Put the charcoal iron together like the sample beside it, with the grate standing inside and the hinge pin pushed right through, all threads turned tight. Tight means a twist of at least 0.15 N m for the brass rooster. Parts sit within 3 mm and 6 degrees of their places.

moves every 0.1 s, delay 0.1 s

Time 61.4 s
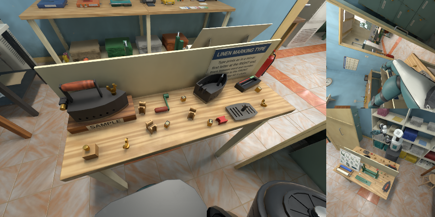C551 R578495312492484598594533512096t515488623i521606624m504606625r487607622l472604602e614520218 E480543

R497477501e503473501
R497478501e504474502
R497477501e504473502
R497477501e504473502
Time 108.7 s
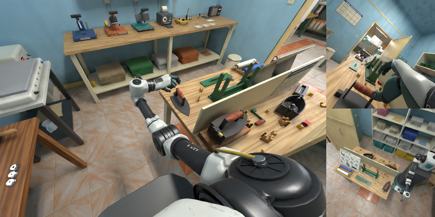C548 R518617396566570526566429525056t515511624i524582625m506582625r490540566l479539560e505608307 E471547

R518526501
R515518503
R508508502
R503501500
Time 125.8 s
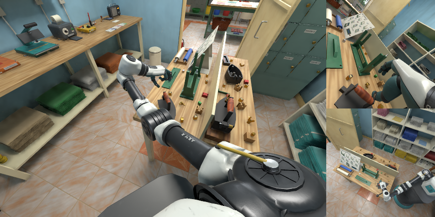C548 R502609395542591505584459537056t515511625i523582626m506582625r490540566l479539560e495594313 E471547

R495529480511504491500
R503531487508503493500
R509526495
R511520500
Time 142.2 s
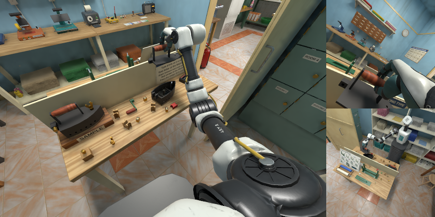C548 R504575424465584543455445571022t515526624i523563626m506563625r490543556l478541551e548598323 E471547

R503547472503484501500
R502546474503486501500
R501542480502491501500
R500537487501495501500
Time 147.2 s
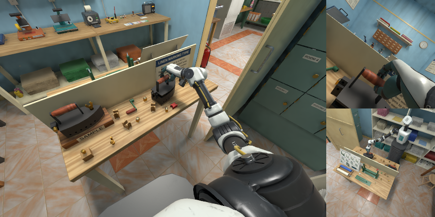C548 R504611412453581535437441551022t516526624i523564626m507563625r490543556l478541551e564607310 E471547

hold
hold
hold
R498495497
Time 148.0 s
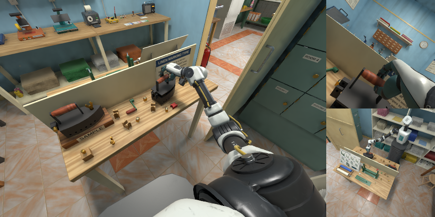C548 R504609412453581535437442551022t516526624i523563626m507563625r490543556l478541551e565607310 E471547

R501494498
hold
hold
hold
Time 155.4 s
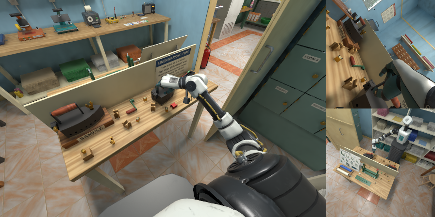C548 R498616384463584540411456509022t515520624i516571626m506543574r490540566l478539560e576611299 E471547

R485510471510485493500t500511498i500492498m500500498r500500499l500500499
R487510471510485493500t499501501i499505501m500500501r500500501l500500501
R487508471511484494500
R488508471511484494500t500496501
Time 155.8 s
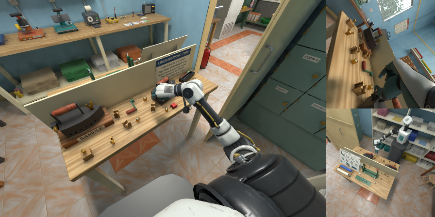C548 R493620374462582544407464487012t515527623i516565624m506543573r490540565l479539559e574614296 E471547

R488506471511484495500
R489506471511485495500
R489505471511485496500
R490504471511485496500
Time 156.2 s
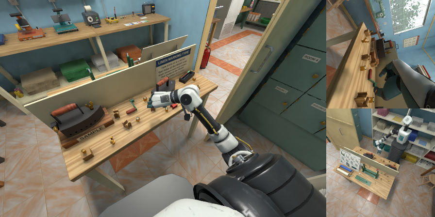C548 R488624363459577548411475463019t515523625i515570626m506543574r490540566l479539560e573618291 E471547

R490503472512485497500
R491502472512485497500
R492502473511485498500
R493500475511486498500
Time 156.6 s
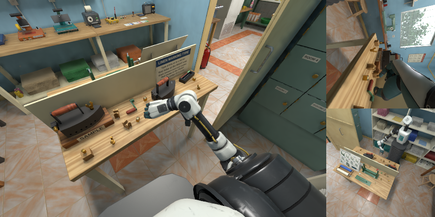C548 R484625352452571551420488441019t515523624i515570626m506543574r490540566l479539560e570621286 E471547

R494500478510487499500
R494499482508490499500
R496500487505493499500
hold
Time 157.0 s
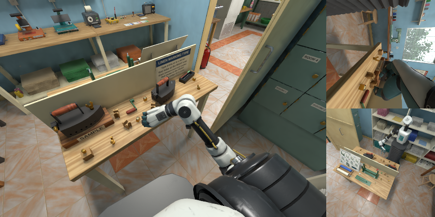C548 R482626343444565552431499427019t515523624i515570626m506543574r490540566l479539560e569624282 E471547

R499499498
hold
hold
hold
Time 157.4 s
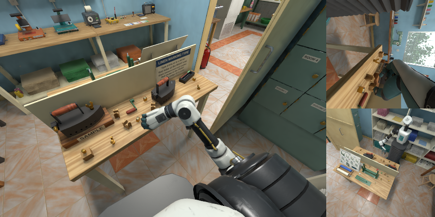C548 R481626342443564551434500425019t515523624i515570626m506543574r490540566l479539560e569624281 E471547

hold
R498499500
R497500500
hold
hold
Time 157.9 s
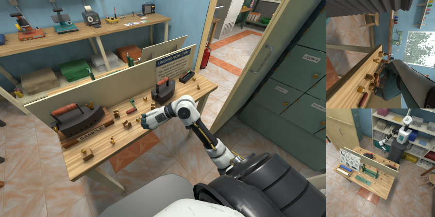C548 R481626342443564551434500425019t515523624i515570626m506543574r490540566l479539560e568624281 E471547

hold
B499502503
B497510515
B494521532
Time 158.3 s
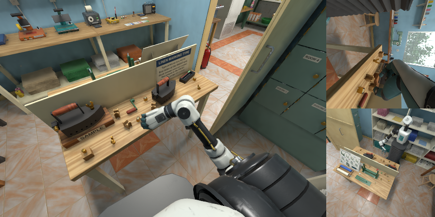C548 R481626342443564551433500425019t515523624i515570626m506543574r490540566l479539560e568625280 E471547

B491530547
R495497496 B489537558
B487541564
B487540562
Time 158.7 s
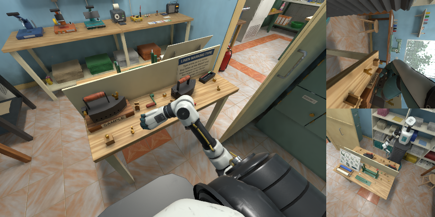C548 R481626341443564551434500425019t515523624i515570626m506543574r490540566l479539560e567625280 E471547

B488536557
B491530547
B494520532
B497509514
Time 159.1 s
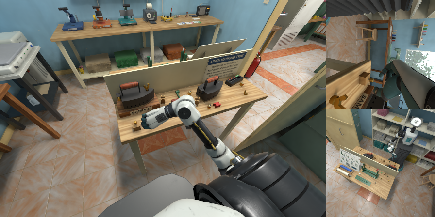C548 R482626342443564551433500425019t515523624i515570626m506543574r490540566l479539560e571624282 E471547

hold
hold
hold
hold
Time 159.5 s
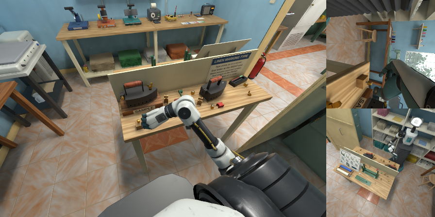C548 R481626342443564551433500425019t515523624i515570626m506543574r490540566l479539560e568624281 E471547

hold
hold
hold
hold
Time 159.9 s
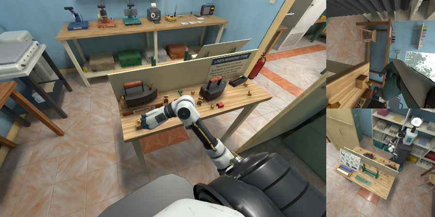C548 R481626342443564551434500425019t515523624i515570626m506543574r490540566l479539560e568625281 E471547

R496502503
R491506506
R486509508500501500500
R484511508
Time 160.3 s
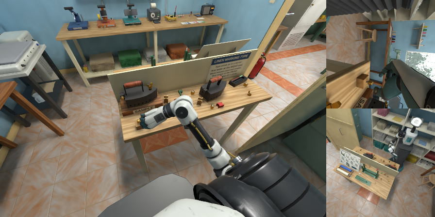C548 R479628344443564551433500425019t515523624i515570626m506543574r490540566l479539560e564626281 E471547

R485509506
R488507504
R493503502
hold
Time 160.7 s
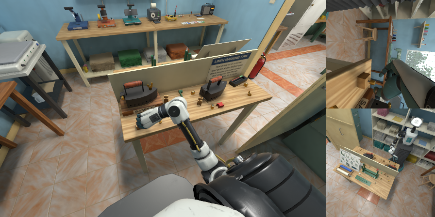C548 R474631346443564551433500426019t515523624i515570626m506543574r490540566l479539560e553630279 E471547

hold
hold
hold
R494505502500499499500
R488511505
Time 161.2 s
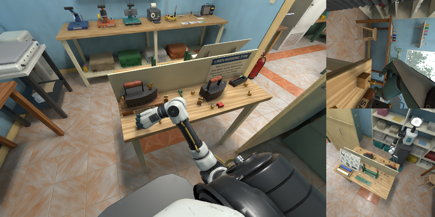C548 R474632346443564551433500426019t515523624i515570626m506543574r490540566l479539560e551630279 E471547

R485513507
R488511507
R493506505
hold
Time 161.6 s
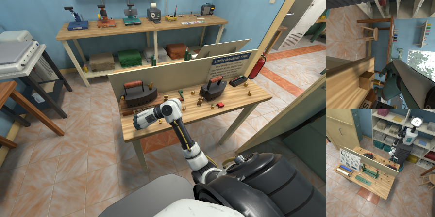C548 R469637349443565551434500425019t515523624i515570626m506543574r490540566l479539560e544631279 E471547

hold
hold
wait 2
Rt500506500i500494500
hold
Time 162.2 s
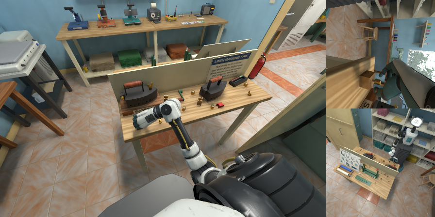C548 R469637350443565551433500425019t515523624i515570626m506543574r490540566l479539560e542631279 E471547

Rt500506500i500494500
Rt500505500i500494500
Rt500504500i501494500
Rt500504500i501493500
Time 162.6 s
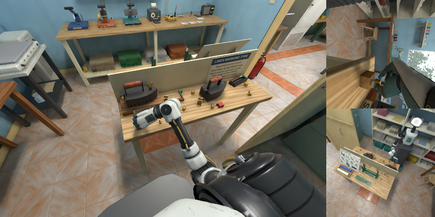C548 R469637350443565551433500425007t515531625i515562626m506543574r490540566l479539560e542631279 E471547

Rt500505500i501494500
Rt500503499i500496499l500500499
Rt501508497i501492496m500500498r500500498l500500498
Rt501512496i502488495m500500497r500500497l501500497
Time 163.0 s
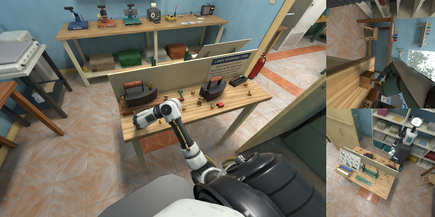C548 R469637350443565551433500425004t515532625i516559626m506543574r490540566l479539560e542631279 E471547

R499497499t501513496m500500497r500500497
R499488499m500500497r500500497l501501497
R499476499m500500497r500500497
R500465499m500500497r500500497l500500498
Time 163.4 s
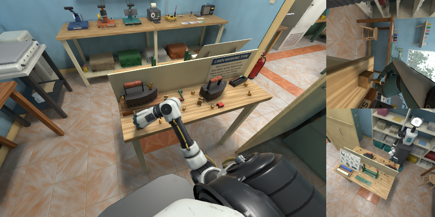C548 R469635350443565551433500425003t515533624i516558625m506544570r490540562l479539556e542631279 E471547

R501460500499501501500m500500497r500500497l500500498
R504462500499506502500
R507467499498512504500m500500497r500501497l500501498
R510476498497516506500
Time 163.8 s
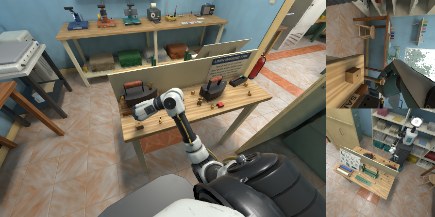C548 R470620350445564553430498429003t515533624i516558625m506544567r490540559l479540554e544629285 E471547

R511482498496517508500m500500497l500501498
R512487500495517508500r500501498
R512489502495517508500
R513491503495517508500t502512496m500501499r499501499l500501499
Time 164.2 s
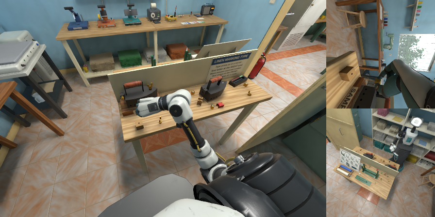C548 R475614351452563561416486448003t515533624i516558625m507544564r490541557l478541551e552629282 E471547

R514491504495518508500
R514491506495518509500
R514492508495517509500
R516493509495517509500r500501500
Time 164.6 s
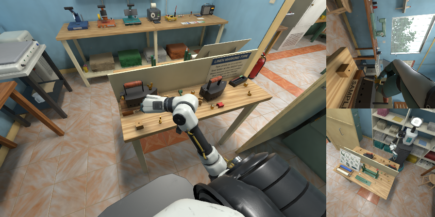C548 R481610353460562568408472472003t516533624i516559625m507545563r490542556l478542551e559629276 E471547

R517492510495517509500
R518492512495517509500
R518492513495517509500
R519492514496517509500
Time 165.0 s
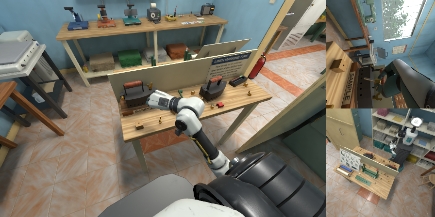C548 R490607359470563571409458499003t516533624i516558625m507545563r490543556l478542551e567627272 E471547

R520493514496517509500
R520493514496517509500
R521493514496517510500
R522493514496517510500
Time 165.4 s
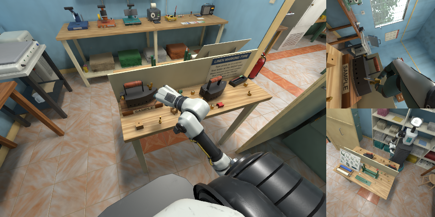C548 R499605365478564574418446522003t516533624i516558625m507545563r490543556l478542551e572625271 E471547

R522494514496517510500
R522495514496517510500
R521496513497517511500
R521498512497517510500
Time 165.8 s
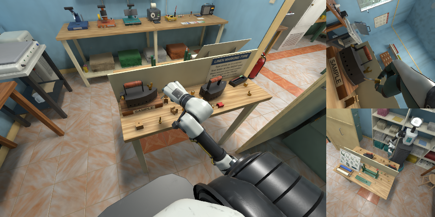C548 R509603370486565574435437543003t516533624i516558625m507545563r490543556l478542551e576623270 E471547

R522499511497517510500
R522501511496516511500
R522502510497516511500
R522504510497515511500
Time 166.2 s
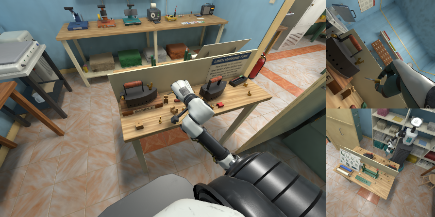C548 R518604375492567574453432557003t516533624i516558625m507545563r490543556l478542551e580621271 E471547

R523506509498515511500
R524507509498515511500
R525508508499515512500
R526509507500515512500
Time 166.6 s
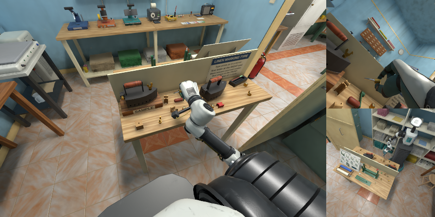C548 R528607378496569573477429566003t516533624i516558625m507545563r490543556l478542551e586617271 E471547

R528511507500515512500
R529512506501515512500
R532513506501515513500
R534514505502515513500
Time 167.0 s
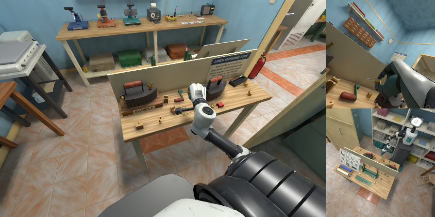C548 R540612381500567574503426567003t516533624i516558625m507545563r490543556l478542551e593611271 E471547

R537515505503515513500
R540516504503515513500
R542517504503515513500
R543517503504515514500
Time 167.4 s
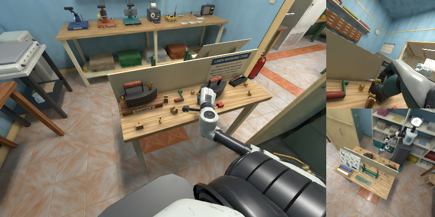C548 R556618383503565576530427561003t516533624i516558625m507545563r490543556l478542551e600603272 E471547

R544518502505515514500
R544518501505515513500
R543518501505515512500
R533515505504513511500
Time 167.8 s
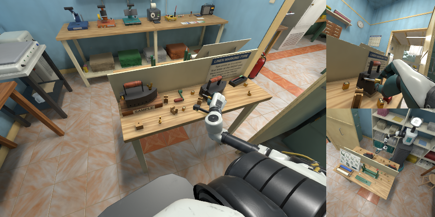C548 R574626384507561579555431548003t516533624i516558625m507545563r490543556l478542551e604598272 E471547

R520512510503509508500
R504506515501505505500
R494501515
R493498510
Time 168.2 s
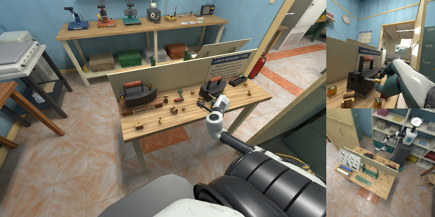C548 R581631388509559580566436539003t516533624i516558625m507545563r490543556l478542551e600603272 E471547

R496498504
hold
R499499499
hold
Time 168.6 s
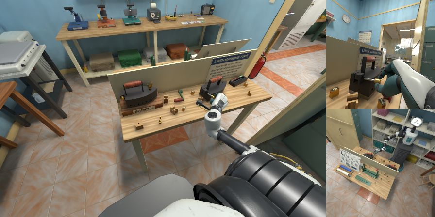C548 R580630390510559580567436539003t516533624i516558625m507545563r490543556l478542551e597606273 E471547

R499499500501500500500
R499499501502501500500
hold
R498499501502501501500
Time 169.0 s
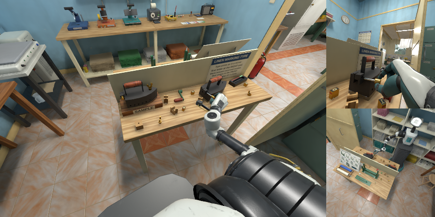C548 R580631390510558581567436537003t516533624i516558625m507545563r490543556l478542551e596607273 E471547

R498499502502501501500
R498500502503501501500
R497500503502501500500
R496500505
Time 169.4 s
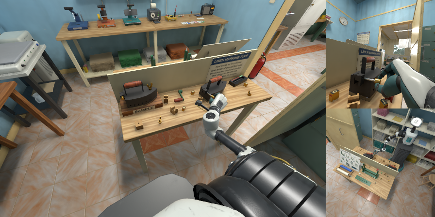C548 R580631391511555583568435534003t516533624i516558625m507545563r490543556l478542551e594609273 E471547

R494498508
R494498508
R494498508
R494498508
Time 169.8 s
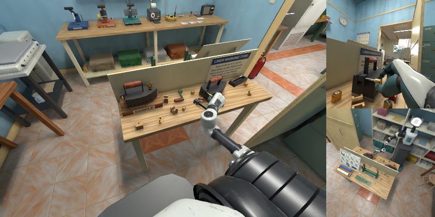C548 R578631394511555583568435534003t516533624i516559625m507545563r490543556l478542551e590612274 E471547

R494498508
R494499508
R494498508
R494498508
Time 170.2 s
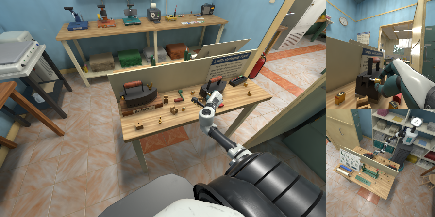C548 R576631398511555583568435534003t516533624i516559625m507545563r490543556l478542551e586615277 E471547

R494499508
R494499508
R496499505
hold
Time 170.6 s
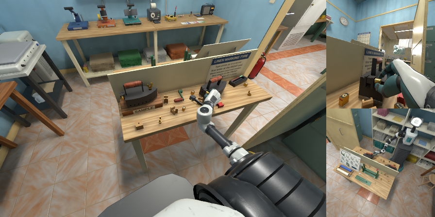C548 R574631401511555583568435534003t516533624i516559625m507545563r490543556l478542551e582617280 E471547

R499499501
hold
hold
Rt501508498i501491497
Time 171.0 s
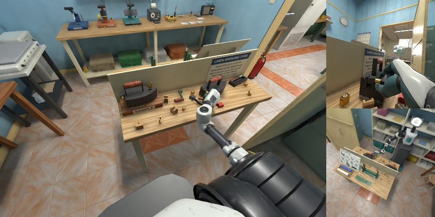C548 R574631402511555583568435534003t516533624i516559625m507545563r490543556l478542551e582617280 E471547

Rt500503499i500497499
Rt500499500i500501500
Rt500497500i500503500
R499499500t500495500i500505500
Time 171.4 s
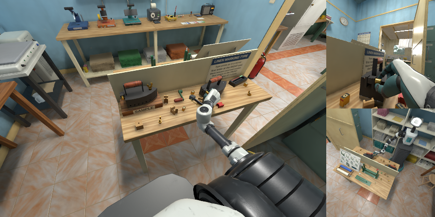C548 R574631402511555583568435534006t515531624i516561626m507545563r490543556l478542551e582617280 E471547

hold
Rt500498500i499504500m500500502r500498502l500499501
Rm500501504r500497503
R499497498m500500505r500499506l501498505
